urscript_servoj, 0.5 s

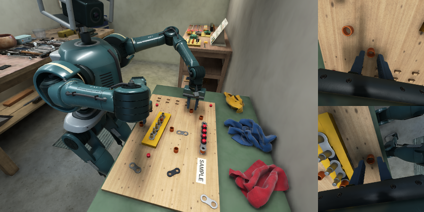R joints 101 17 -110 131 -93 71 28, 258 -33 901, 0 0 -100, -99 10 0, 30. L joints 105 29 -120 90 -76 68 -41, 500 147 903, 0 0 -100, -99 10 0, 31. Torso joints 382. Base. Camera 492 -609 1444, -19 78 -59, 97 24 1
servoj([1.7647, 0.2990, -1.9123, 2.2861, -1.6156, 1.2365, 0.4966]) # right
rq_move(185) # right
servoj([1.8355, 0.5047, -2.1026, 1.5725, -1.3221, 1.1785, -0.7174]) # left
rq_move(184) # left
set_torso([0.382])
set_base([0.000, 0.000, 0.0000])

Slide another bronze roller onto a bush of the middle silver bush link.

servoj([1.7179, 0.2869, -1.9612, 2.2680, -1.6885, 1.2143, 0.5157]) # right
